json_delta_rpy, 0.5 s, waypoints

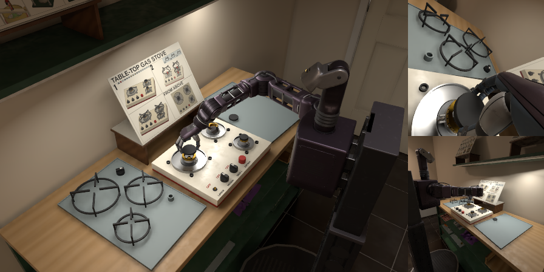R 537 -14 919, 0 0 -100, 76 65 0, 53, tips 12 6 105, 21 71 106, 5 72 105, -8 35 47, -18 35 43. Base. Camera -11 914 1873, 35 -69 -64, -89 -46 0

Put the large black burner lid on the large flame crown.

{"arm": {"position": {"x": 2.2, "y": -0.2, "z": -11.3}, "grip": 0.47, "thumb": {"thumb_x": 1.4, "thumb_y": 15.8, "thumb_z": -1.0}, "index": {"index_x": -0.9, "index_y": -7.9, "index_z": -0.2}, "middle": {"middle_x": 0.1, "middle_y": -7.6, "middle_z": -1.0}, "ring": {"ring_x": -0.1, "ring_y": -0.7, "ring_z": 0.5}, "little": {"little_x": 0.3, "little_y": 0.0, "little_z": -0.1}}, "base": {"forward": 0.0, "left": -0.1, "turn_left": 0.0}}
